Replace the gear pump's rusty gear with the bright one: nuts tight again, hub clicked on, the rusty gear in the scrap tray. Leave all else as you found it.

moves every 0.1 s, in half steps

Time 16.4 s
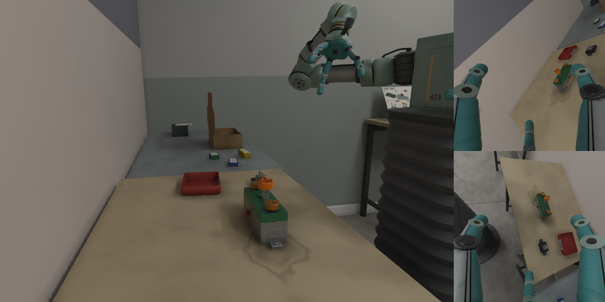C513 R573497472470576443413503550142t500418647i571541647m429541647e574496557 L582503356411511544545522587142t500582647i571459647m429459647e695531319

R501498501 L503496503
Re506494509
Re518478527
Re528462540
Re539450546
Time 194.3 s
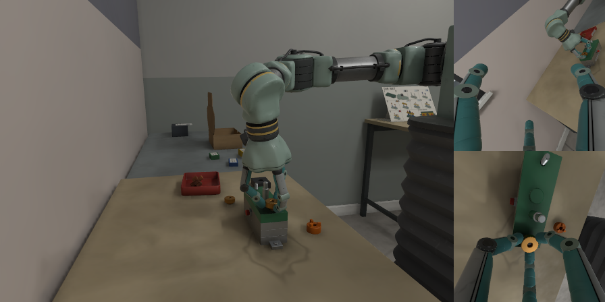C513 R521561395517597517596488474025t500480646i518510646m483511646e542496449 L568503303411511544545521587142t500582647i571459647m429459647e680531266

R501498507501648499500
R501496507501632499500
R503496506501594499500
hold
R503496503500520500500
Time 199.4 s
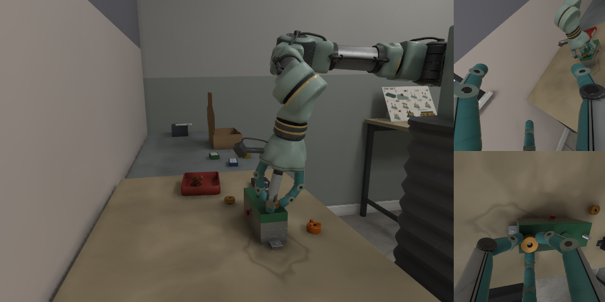C513 R522561395486597520542488590024t500480646i518510646m483510646e542483451 L568503303411511544545521587142t500582647i571459647m429459647e680531266

R497496500500656500500
R496498501500656500500
R497498503500656500500
R497496503501656501500e499546496
R499496504501656501500t500511495i483491491m515490492
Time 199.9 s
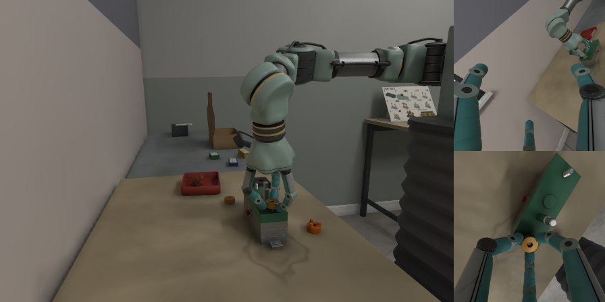C513 R521562395511597521599488506024t500480646i518510647m483510646e542490447 L568503303411511544545521587142t500582647i571459647m429459647e680531266

R499498507500656500500i484492492m513491493
R499496507500654500500
R500498508500646500500
R501498507501632499500
R503496506501592499500
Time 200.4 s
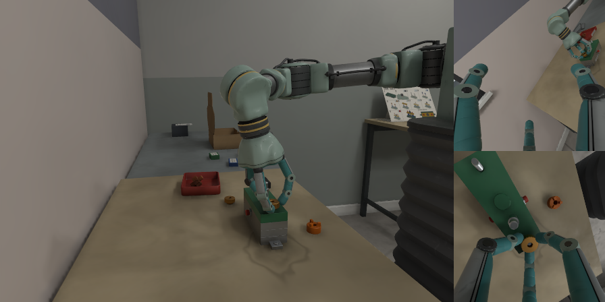C513 R521562395524597503558488419024t500480646i518510646m483510646e542500455 L568503303411511544545521587142t500582647i571459647m429459647e680532266

R501496504501552499500
hold
hold
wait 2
Rt500505498i492496497m507495497
R503496503500496500500t500499500i499500500m501500500
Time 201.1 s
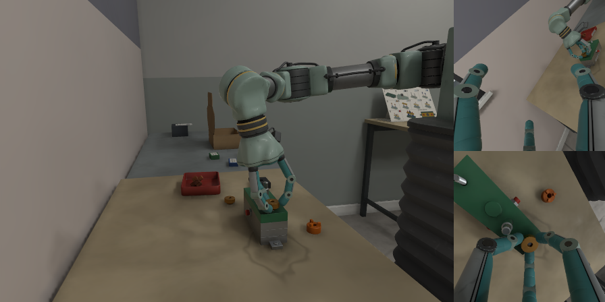C513 R521562395524597500546488412025t500480646i518510647m482510646e543502457 L568503303411511544545521587142t500582647i571459647m429459647e680532266

R503496503500484500500t500498500i501501500m499501500
R501498501499466499500t500498500i502501500m498501500
R501498499500432492500t500497500i503502500m497502500
R501496496504398484500t500496500i503501500m497502500
R503496494510370479500t500498500
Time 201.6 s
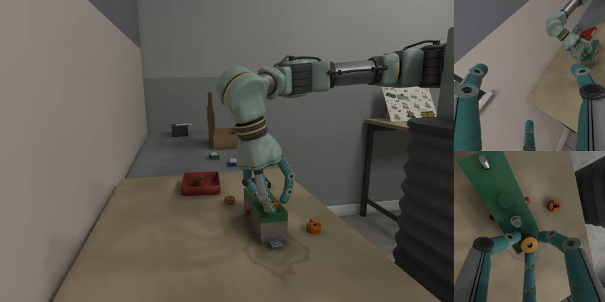C513 R521562395527596511575486436034t500475646i522512647m478513647e542499451 L568503304411511544545521587142t500582647i571459647m429459647e680532266

R503494494514356477500t500498500i502501500
R506494494514348483500i502501499m499501500
R507494499511346492500
R510494501507344496500e506458475
R510496504504344499500m499500500
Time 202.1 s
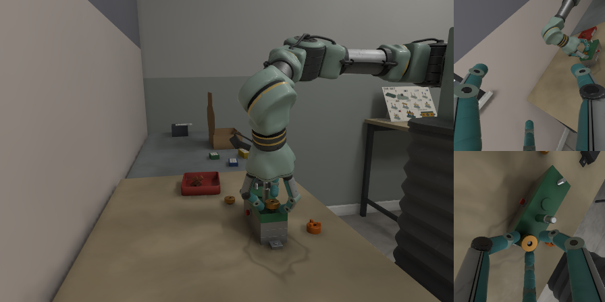C513 R521561395506591540593480531037t500474646i524513646m477514647e544488435 L568503303411511544545521587142t500582647i571459647m429459647e680532266

R510496504501344499500
R510498504500344500500
R510498507497344497500
R510498507494344494500
R507498510492346486500
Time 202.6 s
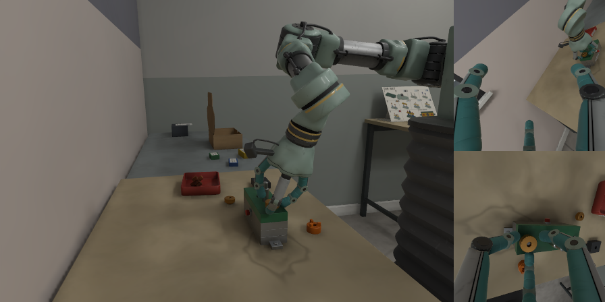C513 R522561395469592524516480597038t500474646i524513646m477513647e543479444 L568503303411511544545521587142t500582647i571459647m429459647e680531266

R504500510489346477500
R501500510493348473500
R500500508496352476500
R500498506499388484500
R500498503499432493500
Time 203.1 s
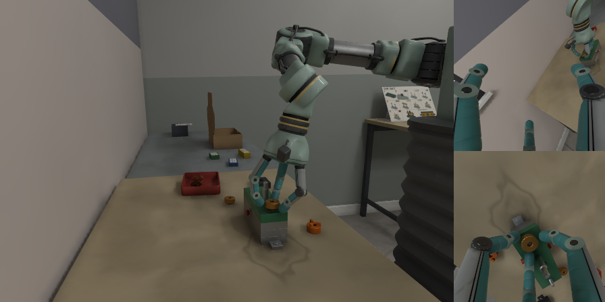C513 R522562396477597493427488568038t500474646i524513646m477513647e544478464 L568503304411511544545521587142t500582647i571459647m429459647e680531266

hold
hold
hold
hold
Rt500504500i496498500m505497500
R501498504500502500500
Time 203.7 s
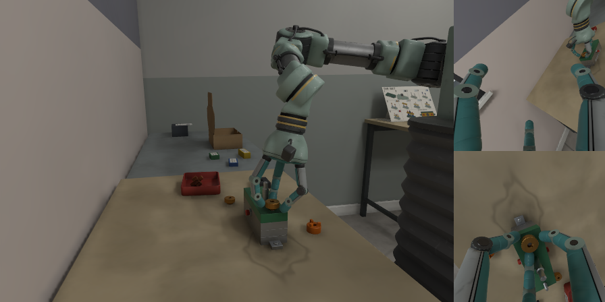C513 R522562395478597491422488562036t500474646i523513646m477513647e544478466 L568503303411511544545521587142t500582647i571459647m429459647e680531266

Rt500504500m505497500
R503496503500504500500t500504500i496498500m505497499
Rt500504500i496498500m505497499
R501496501500504500500t500499500i500501500m501499500
R501498501500504500500t500506497i492496496m509495496
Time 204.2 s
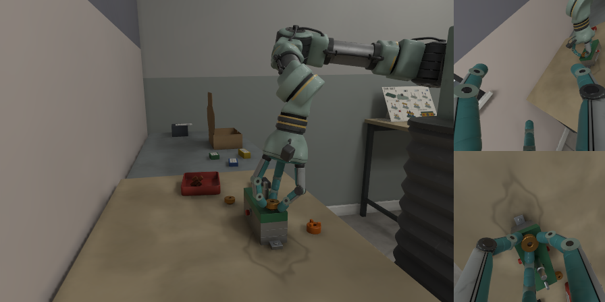C513 R522561396478597491424488564028t500478647i520511647m482511647e544478466 L568503303411511544545521587142t500582647i571459647m429459647e680531266

R501498501500510500500t500513494i484491491m517490490
R503498500500522500500t500517492i479488488m522487486
R503496500500540500500m521487487
R501496499500576500500
R501496499501612501500
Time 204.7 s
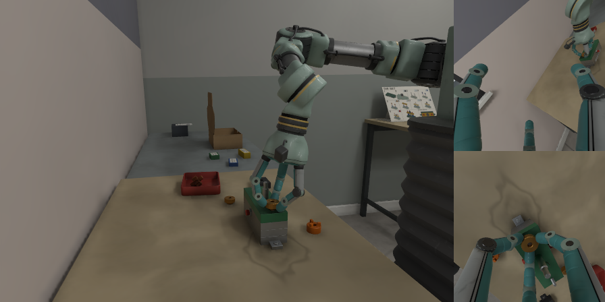C513 R522562396477597496438488577024t500480646i518510646m484510646e544478463 L568503303411511544545521587142t500582647i571459647m429459647e680531266

R501496496501638501500t500510496i486493494m514491493
R500496497500652503500
R500496497500656503500e493532439
R499498499500656503500t500511495i485491492m516490491
R497498500500656500500t500512494m517490490
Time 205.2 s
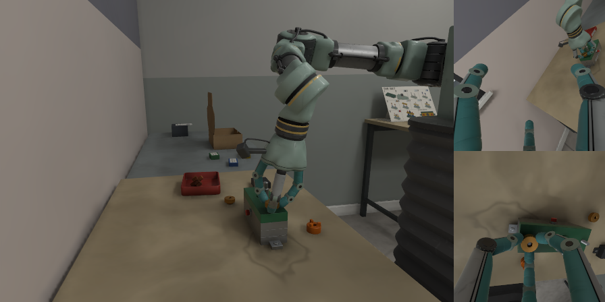C513 R522562395484597518532488594024t500480646i518510646m483510646e543482451 L568503303411511544545521587142t500582647i571459647m429459647e680531266

R497498500500656500500t500513494i484490491m518489490
R496496501500656500500t500514494i482490490m519488489
R497496503501656501500t500514493i481489489m520488488
R496496504501656501500
R497498506501656501500t500512495i484491492m517489491
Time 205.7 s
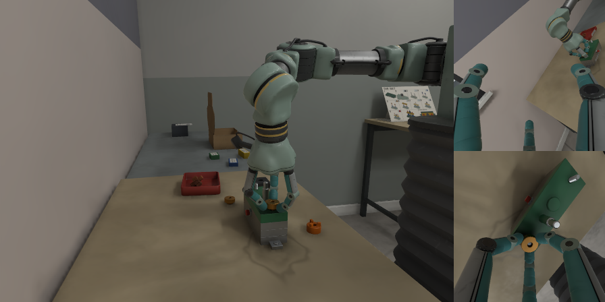C513 R521562395508597522598488516024t500480646i518510646m483510646e542489446 L568503303411511544545521587142t500582647i571459647m429459647e680531266

R499496507500656500500t500510496i486492493m514491492
R499496507500654500500
R500498508500646500500
R500498508501632499500
R501498507501592499500
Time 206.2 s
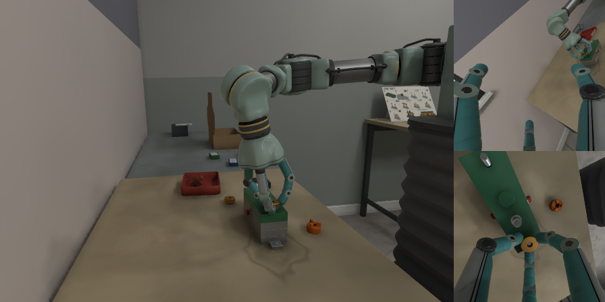C513 R521562395523597504564488424024t500480646i518510646m483510646e542498454 L568503303411511544545521587142t500582647i571459647m429459647e680531266

R503496506501552499500t500511495i485492492m516490491
R503496503500520500500t500513494i483491490m518489490
Rt500515493i481489489m520487488
Ri480489488
Rt500510496i486492493m514491492
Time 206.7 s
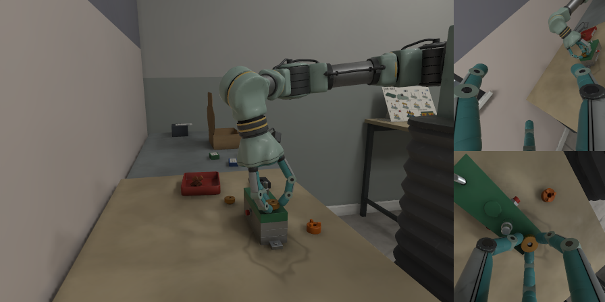C513 R521562395524597499545488412024t500480646i518510646m483509646e543500457 L568503303411511544545521587142t500582647i571459647m429459647e680531266

Rt500505498i493496497m507495497
R503496503500498500500t500501500i500499500m501500500
R503498503500490500500t500499500i501501500m499501500
R503498503500478500500t500498500i502501500m498501500
R503498500500450494500t500496499i503501499m498502499
R501496499503414489500i503501500m498502500
